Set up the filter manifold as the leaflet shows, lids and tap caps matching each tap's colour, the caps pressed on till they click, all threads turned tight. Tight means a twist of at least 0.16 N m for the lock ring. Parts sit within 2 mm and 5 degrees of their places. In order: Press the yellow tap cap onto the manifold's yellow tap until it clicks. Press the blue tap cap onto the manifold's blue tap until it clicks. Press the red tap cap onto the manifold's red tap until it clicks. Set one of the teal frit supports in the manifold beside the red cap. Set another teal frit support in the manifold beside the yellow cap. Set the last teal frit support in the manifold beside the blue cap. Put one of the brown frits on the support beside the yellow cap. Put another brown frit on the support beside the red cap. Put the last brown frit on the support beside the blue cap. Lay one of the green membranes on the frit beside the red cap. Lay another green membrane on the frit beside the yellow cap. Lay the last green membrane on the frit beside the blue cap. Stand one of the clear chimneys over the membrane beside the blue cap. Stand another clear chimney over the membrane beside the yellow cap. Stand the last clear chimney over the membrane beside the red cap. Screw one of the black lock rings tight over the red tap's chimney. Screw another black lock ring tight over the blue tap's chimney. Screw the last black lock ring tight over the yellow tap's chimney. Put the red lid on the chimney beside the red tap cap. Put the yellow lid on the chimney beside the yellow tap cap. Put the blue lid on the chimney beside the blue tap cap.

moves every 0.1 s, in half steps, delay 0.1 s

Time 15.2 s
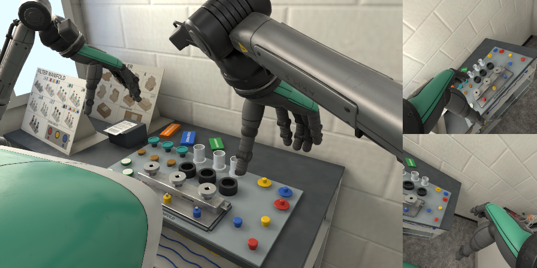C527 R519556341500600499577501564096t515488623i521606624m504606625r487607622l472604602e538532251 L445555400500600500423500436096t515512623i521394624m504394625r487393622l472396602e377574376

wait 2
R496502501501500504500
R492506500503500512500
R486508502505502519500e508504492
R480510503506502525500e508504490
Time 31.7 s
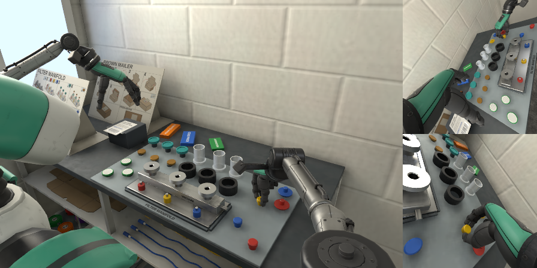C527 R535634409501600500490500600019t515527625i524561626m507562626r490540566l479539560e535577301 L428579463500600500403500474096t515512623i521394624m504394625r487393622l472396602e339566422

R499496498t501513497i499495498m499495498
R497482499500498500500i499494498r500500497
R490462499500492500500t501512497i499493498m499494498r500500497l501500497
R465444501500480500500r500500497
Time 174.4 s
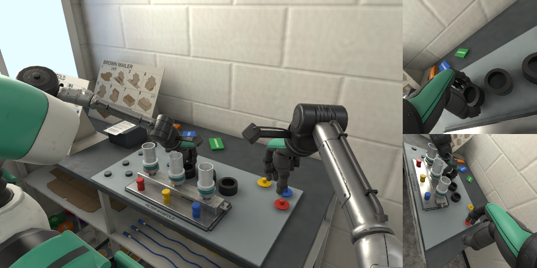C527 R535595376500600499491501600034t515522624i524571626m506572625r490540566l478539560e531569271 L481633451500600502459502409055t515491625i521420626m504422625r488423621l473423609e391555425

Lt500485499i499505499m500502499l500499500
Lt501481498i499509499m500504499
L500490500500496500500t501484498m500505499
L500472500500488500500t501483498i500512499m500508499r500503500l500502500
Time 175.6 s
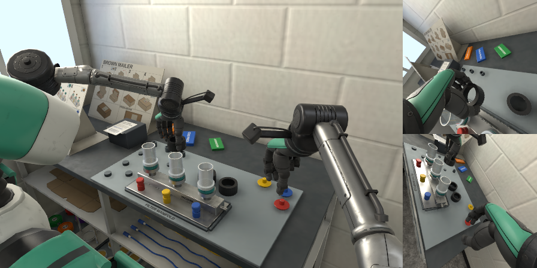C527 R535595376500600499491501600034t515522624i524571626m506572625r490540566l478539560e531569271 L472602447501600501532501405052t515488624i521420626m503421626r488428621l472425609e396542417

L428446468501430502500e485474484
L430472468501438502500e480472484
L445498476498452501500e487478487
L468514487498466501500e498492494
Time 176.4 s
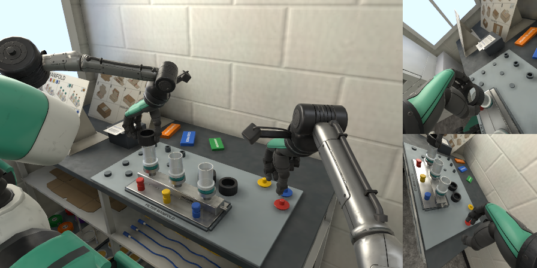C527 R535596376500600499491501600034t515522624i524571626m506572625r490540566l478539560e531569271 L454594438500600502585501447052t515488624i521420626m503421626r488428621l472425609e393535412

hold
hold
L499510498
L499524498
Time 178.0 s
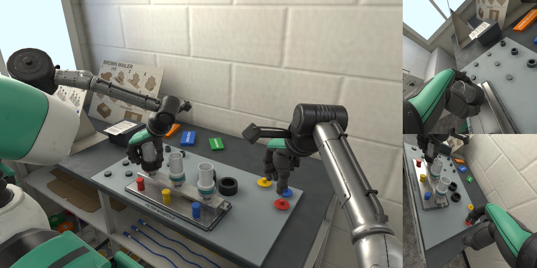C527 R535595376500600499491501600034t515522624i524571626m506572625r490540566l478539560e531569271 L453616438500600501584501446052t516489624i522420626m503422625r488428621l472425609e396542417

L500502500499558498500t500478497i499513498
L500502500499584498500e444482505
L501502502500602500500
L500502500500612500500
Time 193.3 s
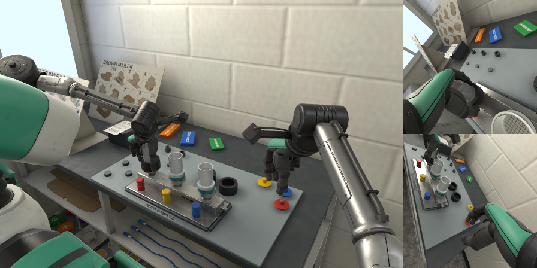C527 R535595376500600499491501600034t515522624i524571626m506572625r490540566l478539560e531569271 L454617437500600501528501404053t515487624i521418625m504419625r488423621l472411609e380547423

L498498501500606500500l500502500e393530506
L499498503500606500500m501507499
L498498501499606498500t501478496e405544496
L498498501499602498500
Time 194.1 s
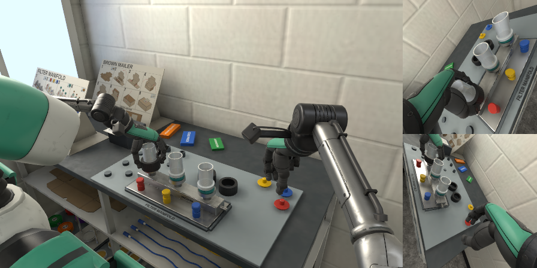C527 R534595376500600499491501600034t515522624i524571626m506572625r490540566l478539560e531569271 L454617437500600502406500466052t516486624i522418626m504419625r488425621l473414609e347562425

L501498502500590500500
L501498502498596501500
L501498502497604499500e563516524
L503498501497608499500t499479496i499514498l500501500
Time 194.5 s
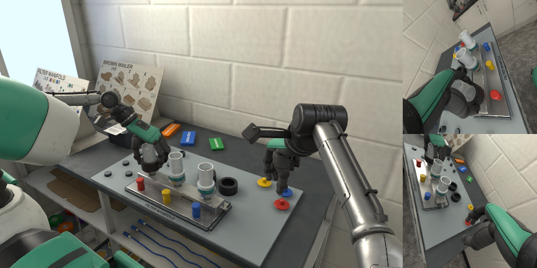C527 R534595376500600499491501600034t515522624i524571626m506572625r490540566l478539560e531569271 L453618437500600503405499531052t517486624i522418626m504419625r488425621l473415609e351568428

L503498501498608501500
L502498499499608503500e604506515
L502498499499608503500
L502498499499608503500e608500498
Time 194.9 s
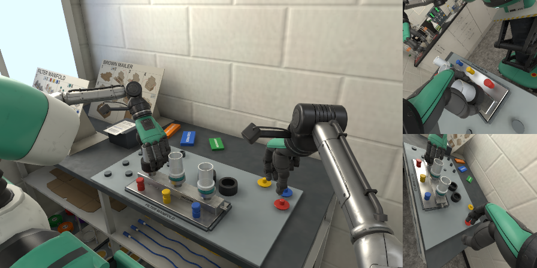C527 R534595376500600499491501600034t515522624i524571626m506572625r490540566l478539560e531569271 L454618438501600502455498589052t517486624i522418625m504419625r488425621l473416609e369570432

L501498497499606503500t496480496m501508498l500501500
L501498497499588503500
L499498498499566503500t492480496l500501500e555496489
L502496499501538502500t488480497l500501500
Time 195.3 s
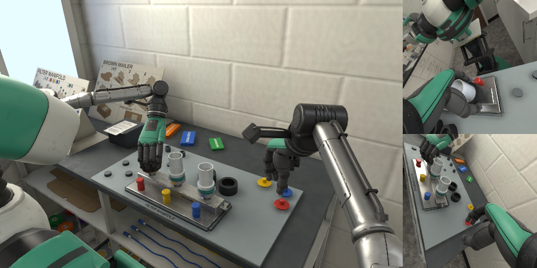C527 R535595376500600499491501600034t515522624i524571626m506572625r490540566l478539560e531569271 L454617438501600501526498597051t523485624i521418625m503420625r488425621l473417609e388571431

Lt485481497
L507496496500504500500t484481496m502509499r500503500l500501500
hold
Lt482481495m502510498l500501500
Rt500496501i500505501m500502501r500500501 L507498496r500501500l500501500
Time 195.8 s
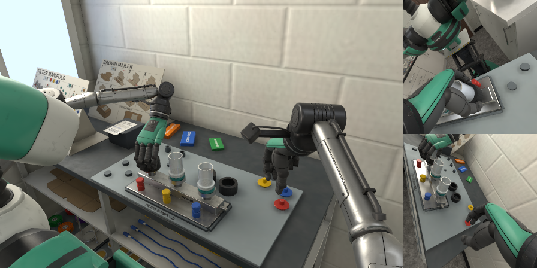C527 R534595376500600499491501600034t515522624i524571626m506572625r490540566l478539560e531569271 L453617438500600502540498591049t524484624i521420625m504419625r488426622l473418609e391570430

Rt499486502i500517502m500511502r500498511l501499504
Rt500475501i498524501m499521502r498512541l501500525
Rt500473498i498528497m498527500r497539553l497524546
Rt500478496m498521499r496565541l492558540
Rt500488497m499515498r499549518l492563517
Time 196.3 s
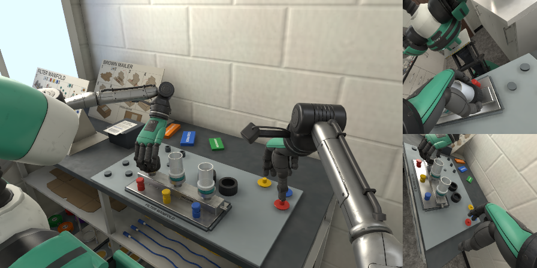C527 R534595376500600499491501600079t515500626i522595627m505591627r489549606l479539586e531569271 L453617438500600502540498592049t523484624i521420625m505419625r487426622l472419609e391570430

Ri499504499r501527501l496539498
Rr501513498l500517493
hold
hold
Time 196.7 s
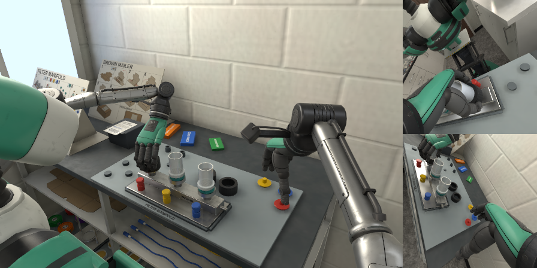C527 R534595376500600499491501600096t515488623i521606624m504606625r488601623l472600604e531569271 L453617438500600502540498592049t523484624i521420625m505419625r487426622l472419609e391570430

R495506518t500505502i500498501m500499500r500500499l500501500 Lt491483497i501511499m501509498r501501499l500501500
R486514537t500512502i500493502m500493500r500493500l500496502 Lt494492499i500505500m501504500r501500500
R476522563t500516501i500488501m500488500r500488500l500491505 L508496497t499500500i500499500m500499500r500499500l500499500
R468528580i500489500m500488500r500488500l500491505 L508494497500498500500t499501500i499499500l500498500
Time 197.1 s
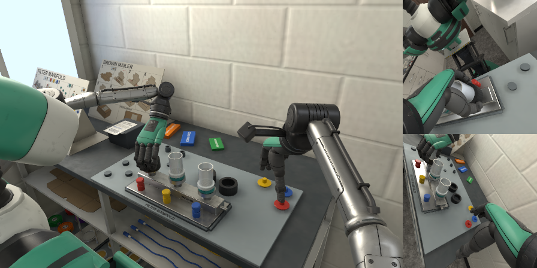C527 R533597380500600499491501600096t515492624i521603625m504604625r488604622l472603603e531568274 L453617438500600502540498591049t525484624i522420625m505419625r488426621l472420609e391570430

R462536590t500503500i500493499m500490500r500490500l500495502 L505484497500472500500t498502500i499499500m500498500r499498500l500497500
R460540594t500501500i500499499m500495500r500495500l500496502 L503472498499442498500t498502500i499499500m500498500r500497500l500497500
R458542595t500502500m499500500r500497500e498484587 L501464497499426498500t499503500i500498500m500496500r500496500l500496500e440488507
R457544593t500508500i500498500m500501500e492488588 L499464498499422498500t495510500i500492500m500492500r500486500l500493500e434484504
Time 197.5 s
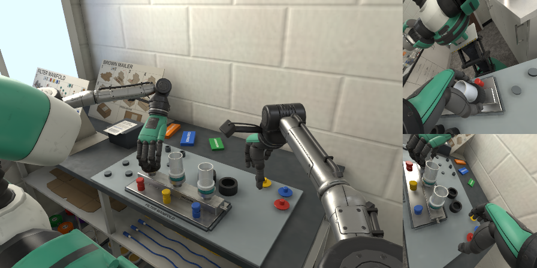C527 R525604398500600499491501600074t515503625i521592625m504591625r488591622l472593608e533564290 L454615438500600502521498598056t524487624i521416625m505416626r487424622l472417609e387570431

R460548589t500501500m500499500e489496587 L497464499499420498500t494508500i500493500m499495500e428484503
R464556585501500502500t500503500i500496500m500497500e485506585 L497466499497420499500t494506500i500497500m499498500r500491500e425484498
R469560571t500497500i500499500m500498500 L500466500497420499500t496501500l500498499e426486495
R476558555 L500466500500420500500t497500500e427484489
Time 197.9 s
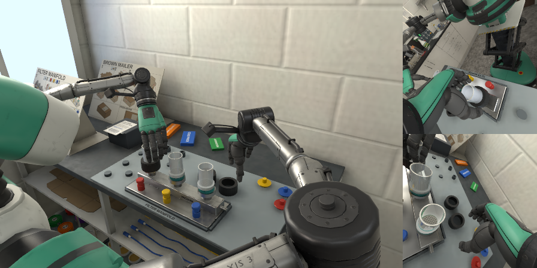C527 R517615417499600498491502600068t515507625i521590625m504590625r488590622l472592608e531563310 L454607437501600502464498593070t518495625i521410625m504410626r487411622l472410609e372566431

R487546532 L499466498500420500500t498500500e429484486
R494532513 L497464499499424498500l501501500e438486485
R499516503 L492460505499444498500l501502501e453486485
R500502500 L483456518500466500500
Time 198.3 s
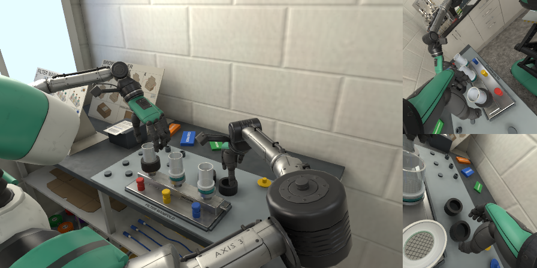C527 R513625425499600499491501600070t515505625i521589625m504589625r488590622l472592608e529566318 L454600438500600502418499558070t515496625i521411625m504410626r487410622l472409608e358563428

L460462545500484500500
L438470570500494500500l500499500
L424482586500498500500e474506493
L420492591500498500500
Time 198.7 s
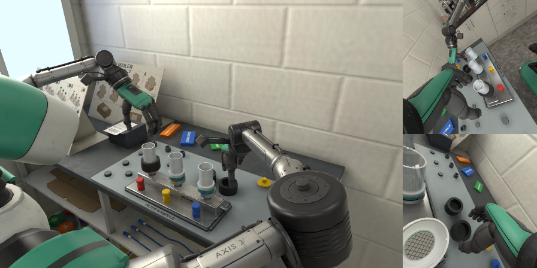C527 R513626425499600499491501600070t515505625i521589625m504589625r488590622l472592608e529566318 L446592446501600502410500543070t515496625i521411625m504410626r487410622l473410609e351562426

L422500587
L429508578501498502500
L446514560
L465516539
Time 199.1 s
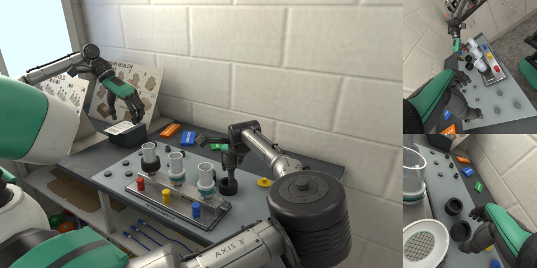C527 R513625425499600499491501600070t515505625i521589625m504589625r488590622l472592608e529566318 L429592465501600501409500542070t515496625i521411625m504410626r487410622l473410609e348565426

L485510517
L496502505
hold
hold
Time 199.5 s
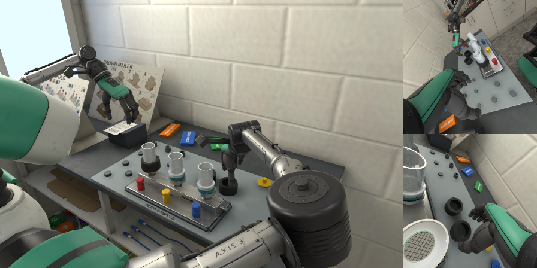C527 R513625425499600499491501600070t515505625i521589625m504589625r488590622l472592608e529566318 L424594470500600502409500542070t515496625i521411625m504410626r487410622l473410609e348566426

R499508498
R499516498
R499522498
R500524500
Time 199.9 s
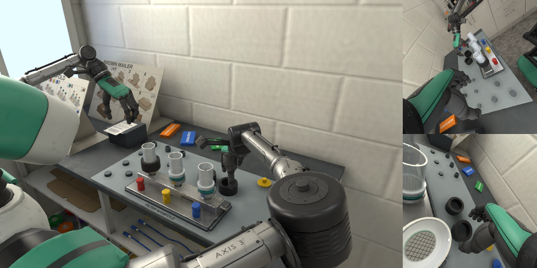C527 R513627425499600499491501600070t515505625i521589625m504589625r488590622l472592608e529567318 L424594470500600502409499542070t515496625i521411625m504410626r487410622l473410609e348566426

R500526500
R500524500
R499520498
R499514498
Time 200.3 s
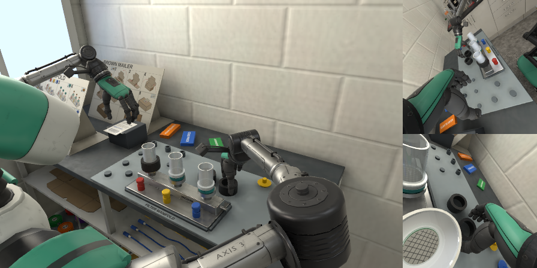C527 R513632425499600499491501600070t515505625i521589625m504589625r488590622l472592608e530569319 L424594470500600502409499542070t515496625i521411625m504410626r487410622l473410609e348566426

R500508500
hold
hold
hold
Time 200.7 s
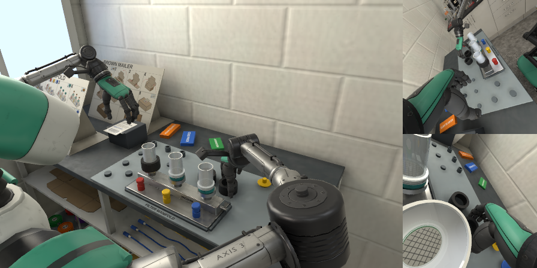C527 R513635425499600499491501600070t515505625i521589625m504589625r488590622l472592608e530570319 L424594470500600502409499542070t515496625i521411625m504410626r487410622l473410609e348566426

hold
hold
R502496499
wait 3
Rt500504500i500495500m500495500r500495500l500493501
hold
Ri500495500m500495500r500495500l500494500
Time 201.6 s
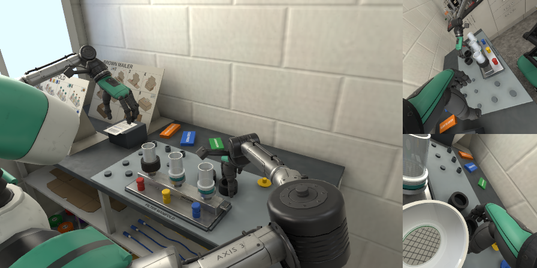C527 R513634425499600499491501600068t515505625i521589625m504589625r488589622l472590609e530570319 L424594470500600502409499542070t515496625i521411625m504410626r487410622l473410609e348566426

Rt500504500i500495500m500495500r500495500l500496500
Ri500495500m500495500r500495500l500495500
Rt500504500i500495500m500495500r500495500l500495500
Rt500499500i501500500m500495500r500495500l500495500
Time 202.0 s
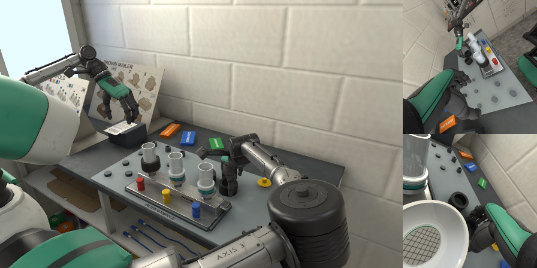C527 R513634425499600499491501600057t515510625i521582625m504582625r488582622l472582609e530570319 L424594470500600502409499542070t515496625i521411625m504410626r487410622l473410609e348566426

Ri500501500m500498500r500495500l500495500
Rt500506500i500497500l500499500
Rt501515499i500493500m500498500
Rt501520498i500490499m500496499
